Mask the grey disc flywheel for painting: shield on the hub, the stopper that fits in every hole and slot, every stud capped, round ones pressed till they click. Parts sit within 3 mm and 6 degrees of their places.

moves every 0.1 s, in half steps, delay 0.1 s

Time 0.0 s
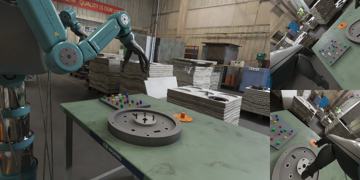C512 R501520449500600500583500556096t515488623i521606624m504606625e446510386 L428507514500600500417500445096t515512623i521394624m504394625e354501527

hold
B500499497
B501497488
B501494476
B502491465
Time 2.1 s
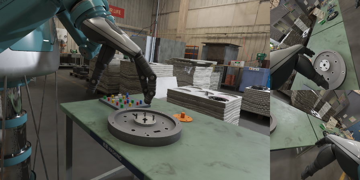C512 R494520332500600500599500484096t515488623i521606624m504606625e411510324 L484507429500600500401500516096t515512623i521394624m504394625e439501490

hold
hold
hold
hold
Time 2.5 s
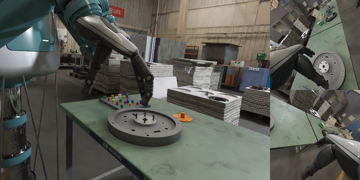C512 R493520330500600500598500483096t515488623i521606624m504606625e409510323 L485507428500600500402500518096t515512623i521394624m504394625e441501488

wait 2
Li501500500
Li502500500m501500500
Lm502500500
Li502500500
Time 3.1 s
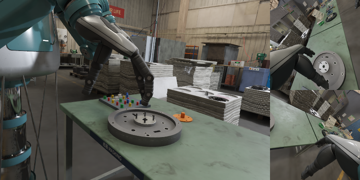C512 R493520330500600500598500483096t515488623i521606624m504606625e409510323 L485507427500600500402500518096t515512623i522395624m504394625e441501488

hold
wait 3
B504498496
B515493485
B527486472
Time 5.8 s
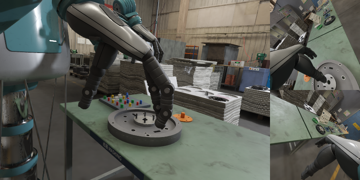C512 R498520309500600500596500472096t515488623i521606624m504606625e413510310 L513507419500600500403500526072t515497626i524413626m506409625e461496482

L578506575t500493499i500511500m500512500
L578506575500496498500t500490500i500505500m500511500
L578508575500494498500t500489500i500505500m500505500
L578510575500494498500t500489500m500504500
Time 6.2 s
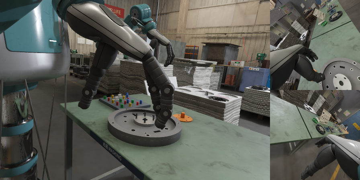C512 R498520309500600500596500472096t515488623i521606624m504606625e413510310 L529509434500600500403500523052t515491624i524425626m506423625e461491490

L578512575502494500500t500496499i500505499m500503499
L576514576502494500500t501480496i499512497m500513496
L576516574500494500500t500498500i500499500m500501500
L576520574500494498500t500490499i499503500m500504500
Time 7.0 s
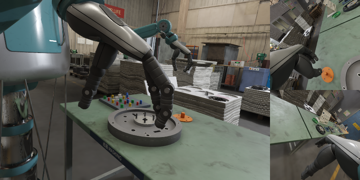C512 R498520309500600500596500472096t515488623i521606624m504606625e413510310 L560516466500600499401500515032t515476624i523430625m506429625e469483489

L564556561502494498500t500501500
L552566547
L537572531
L520562515
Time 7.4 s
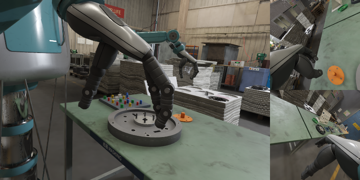C512 R498520309500600500596500472096t515488623i521606624m504606625e413510310 L573527479500600499401500511036t515479624i523428625m506428625e478479482

L507544505
L502524500
L500508500500500500500
hold
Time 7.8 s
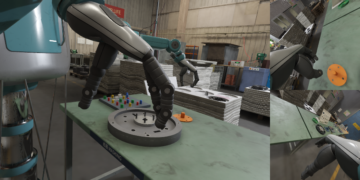C512 R498520309500600500596500472096t515488623i521606624m504606625e413510310 L576536481500600500401500511036t515479624i523428625m506428625e482478476

hold
L500502500
R500508500e500508500 L500508500e500510498
R500522500e500522500 L502522498e500526498
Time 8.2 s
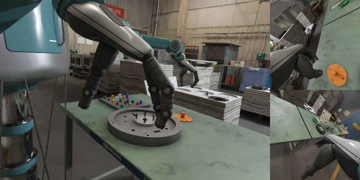C512 R498520309500600500596500472096t515488623i521606624m504606625e413510310 L576537481500600500401500511036t515479624i523428625m506428625e482478476

R500538500e502538500 L500538498e500544500
R500548500e500546500 L500550500e500552498
R500556500e496548503 L500556502e501552496
R500550500e498546500 L500550500e502550498
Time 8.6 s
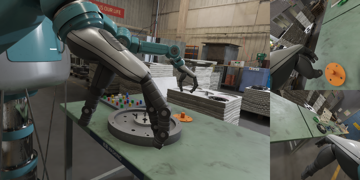C512 R498529309500600500596500472096t515488623i521606624m504606625e413517310 L576545481500600500401500511036t515479624i523428625m506428625e482485476

R500544500e502544500 L500544500e500550502
R500542500e504544499 L500542500e499550504
R500542500e504544499 L500542502e499550504
R500544500e502544500 L500542500e499550504
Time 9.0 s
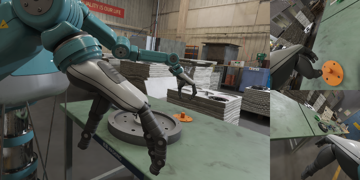C512 R498538309500600500596500472096t515488623i521606624m504606625e413526311 L576555481500600500401500511036t515479624i523428625m506428625e482496476

R500540500e504544499 L500540500e499550504
R500540500e504544499 L500540500e499550504
R500540500e504544499 L500540500e499550504
R500538500e506544497 L500536500e499550504
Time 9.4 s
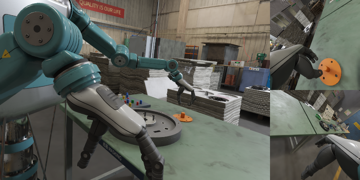C512 R498547309500600500596500472096t515488623i521606624m504606625e413535310 L576564481500600500401500511036t515479624i523428625m506428625e482506477

R500526500e512542496 L500526500e497550509
R500510500e510526497 Le497530507
hold
hold
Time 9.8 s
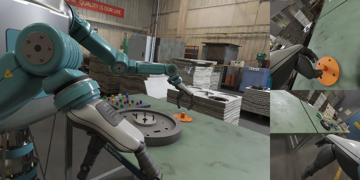C512 R498551308500600500596500472096t515488623i521606624m504606625e415543310 L576568481500600500401500511036t515479624i523428625m506428625e481516478

hold
hold
hold
L500512498
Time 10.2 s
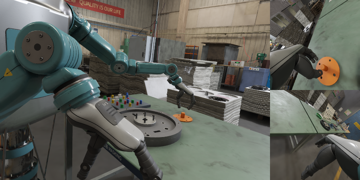C512 R498551309500600500596500472096t515488623i521606624m504606625e415543310 L576568481500600500401500511036t515479624i523428625m506428625e481515478

L499524496
L502534498
L502536500
L500534500
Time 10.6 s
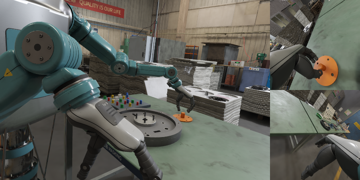C512 R498551309500600500596500472096t515488623i521606624m504606625e415543310 L576573480500600500401500511036t515479624i523428625m506428625e482516477

L498530498
L500518498
hold
hold
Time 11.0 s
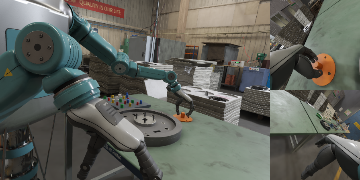C512 R498551309500600500596500472096t515488623i521606624m504606625e415543310 L576578480500600500401500511036t515479624i523428625m506428625e483516474

hold
Lt500497500i500501500m500502500
Lt500495500i500504500m500505500
hold
Lt500496500i500504500m500505500
Lt500496500i500504500m500505500
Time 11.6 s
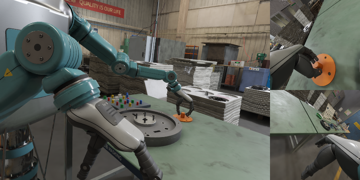C512 R498551309500600500596500472096t515488623i521606624m504606625e415543310 L576578480500600500401500511028t515474624i523432625m506432625e483516474

hold
Lt500496500i500504500m500505500
Lt500496500i500504500m500505500
Lm500505500
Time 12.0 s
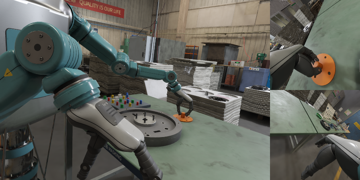C512 R498551309500600500596500472096t515488623i521606624m504606625e415543310 L576578480500600500401500511019t515470624i523436625m506438625e483516474

Lt500501500i500504500m501500500
Lt500497499i500501500m500501499
Lt501491497i500502499m500503498
Lt501487497i499503499m500505498
Lt501491498i499503499m500504499
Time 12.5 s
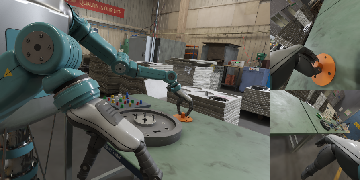C512 R498551309500600500596500472096t515488623i521606624m504606625e415543310 L576578480500600500401500511016t515470624i524438625m506439625e483516474

L500498500
L500484500
L500464502i500504499m500505498
L500442502
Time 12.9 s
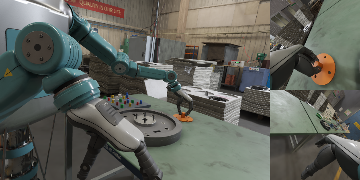C512 R498551309500600500596500472096t515488623i521606624m504606625e415543310 L576577480500600500401500511015t516468624i523437625m506439625e483516475

L500426500
L500416500t500490497i499505498
L500416500t500489497m499506497
L500426500i499505498
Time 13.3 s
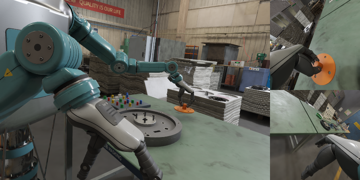C512 R498551309500600500596500472096t515488623i521606624m504606625e415543310 L576563480500600500401500511015t516468624i524438625m507440625e481515479

L500444500
L500468500
hold
L500498500
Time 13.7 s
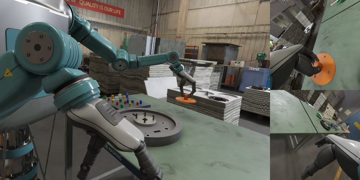C512 R498551309500600500596500472096t515488623i521606624m504606625e415543310 L576551480500600500401500511014t515468624i524438625m506440625e482512482

hold
hold
B496501499
B485505496
B470511492
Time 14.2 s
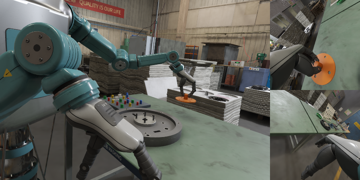C512 R497552309500600500596500472096t515488623i521606624m504606625e414543310 L576551480500600500401500512014t515468624i524438625m506440625e481512482

B457516488
B451518486
B453517487
B461514489
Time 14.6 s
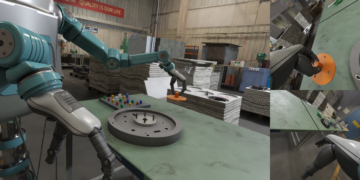C512 R477551317500600500595500469096t515488623i521606624m504606625e397543320 L562550486500600500401500515014t515468624i524438625m506440625e470512490

B473509492
B489504496
hold
hold
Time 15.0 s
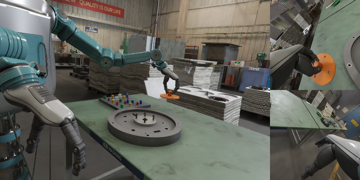C512 R467551322500600500594500467096t515488623i521606624m504606625e385543328 L555550489500600500401500517014t515468624i524438625m506440625e461512496

hold
hold
hold
hold
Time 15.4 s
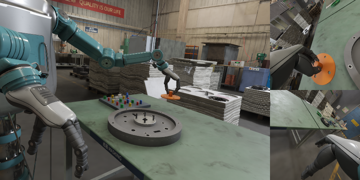C512 R468551321500600500594500467096t515488623i521606624m504606625e385543328 L556550489500600500401500517014t515468624i524438625m506440625e462512495

L487500484500502500500
L473500466500504500500
L457500446500510500500
L447500429500514500500
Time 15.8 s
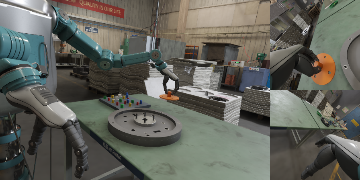C512 R468551322500600500594500467096t515488623i521606624m504606625e385543328 L553550484500600500402500519014t515468624i524438625m506440625e460514496

L437502416500516500500
L432504411498518500500
L430504411498518502500
L432506411500518502500
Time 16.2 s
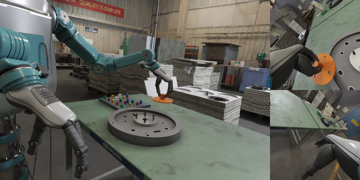C512 R468551321500600500594500467096t515488623i521606624m504606625e385543328 L540551467501600500405501531014t515468624i524438625m506440625e452521498

L434508411500518502500
L434510411498518500500
L437516418498516500500t500489497i499506499m500504499
L443522428500512502500
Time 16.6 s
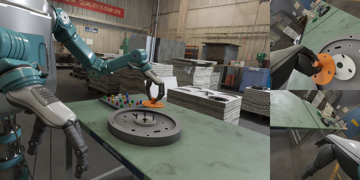C512 R468551321500600500594500467096t515488623i521606624m504606625e385543328 L526553448501600500409501542014t515468624i524438625m506440625e447527496

L460526449500508502500
L479528471
L495520491
hold
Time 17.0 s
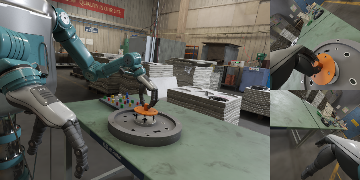C512 R468551321500600500594500467096t515488623i521606624m504606625e385543328 L519558439500600500412500547014t515468624i524438625m506440625e444531493

L500500500
hold
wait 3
L498510502497498496500
L498518502497498494500
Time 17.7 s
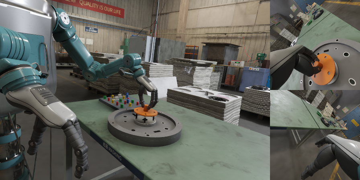C512 R468551321500600500594500467096t515488623i521606624m504606625e385543328 L519559439500600500412500547014t515468624i524438625m506440625e443531493

L498516500
L500510500
L500510500
L500510500
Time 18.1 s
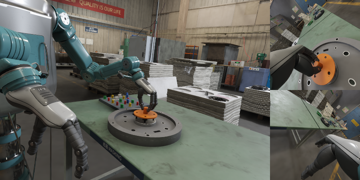C512 R468551321500600500594500467096t515488623i521606624m504606625e385543328 L519562439502600499411503546014t515468624i524438625m506440625e441533493

L500508500
hold
hold
hold
L500504500
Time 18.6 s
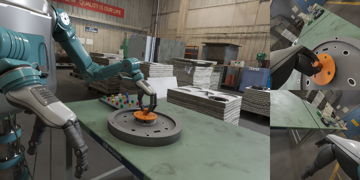C512 R468551321500600500594500467096t515488623i521606624m504606625e385543328 L519563439502600499411502546014t515468624i524438625m506440625e440533493

L500510500
L498516500
L498516500
L500514500
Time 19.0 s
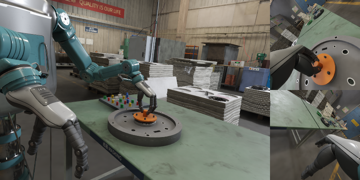C512 R468551321500600500594500467096t515488623i521606624m504606625e385543328 L519565439502600499411502546014t515468624i524438625m506440625e440533493

L502512500
L500510500
L500506500
hold
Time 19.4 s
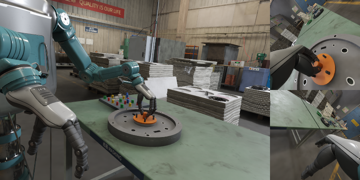C512 R468551321500600500594500467096t515488623i521606624m504606625e385543328 L519568439502600499411503546014t515468624i524438625m506440625e439534493

L500502500
Lt502490497i499507498m500506498
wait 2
Lt501495499i499503499m500503499
Lt499500500i499500500m500499500
Lt499501500i500499500
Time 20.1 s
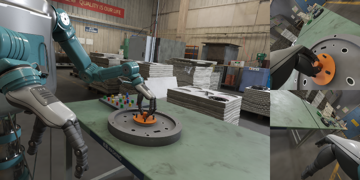C512 R468551321500600500594500467096t515488623i521606624m504606625e385543328 L519568439502600499411503546015t515468624i524438625m506440625e439534493

Lt500501500i500498500m500498500
Lt500502500i500498500m500497500
L500502500t500502500i500497500m500497500
Lt500505500i500496500m500494500
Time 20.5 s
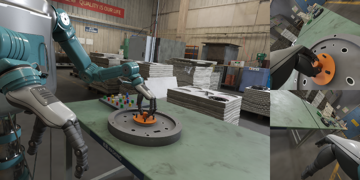C512 R468551321500600500594500467096t515488623i521606624m504606625e385543328 L519568439502600499411502546019t515470624i524435626m506437625e439534493

Lt500503500i500497500
hold
hold
L500490500
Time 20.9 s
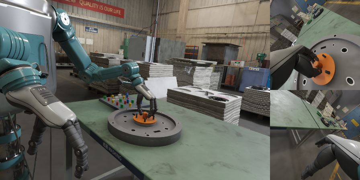C512 R468551321500600500594500467096t515488623i521606624m504606625e385543328 L519568439502600499411502546027t515474624i524432626m506432625e439534493

L500474500
L499458504
L494450513
L482452531
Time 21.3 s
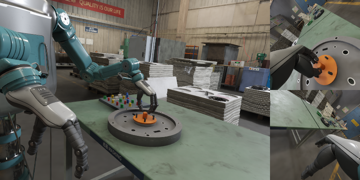C512 R468551321500600500594500467096t515488623i521606624m504606625e385543328 L518562440502600499411503546027t515474624i524432626m506432625e440533493

L466458558
L455468578500498502500
L449480589e440478570
L447492591e429476567
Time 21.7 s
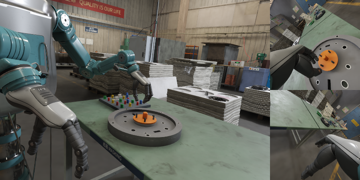C512 R468551322500600500594500467096t515488623i521606624m504606625e385543328 L511554452502600499411502545027t515474624i524432626m506432625e435529503

L445500593e420474562
L445504593502500502500e417474551
L445508593e415478539
L447520591e415484525
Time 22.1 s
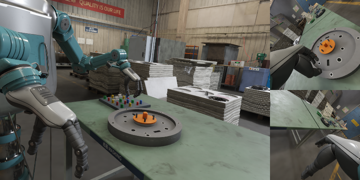C512 R468551322500600500594500467096t515488623i521606624m504606625e385543328 L500554471502600499411502545027t515474624i524432626m506432625e419524516

L451534588501500504500e417490514
L457548577
L466564556
L479566534
